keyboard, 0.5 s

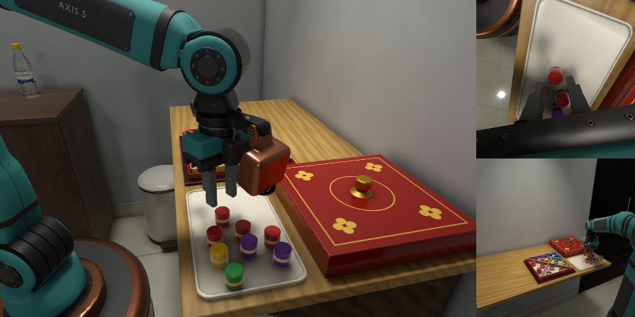R -30 298 437, 0 100 0, 74 0 67, 33. Camera 366, 0 46 89, 100 0 0

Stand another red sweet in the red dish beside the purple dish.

> f19 s1
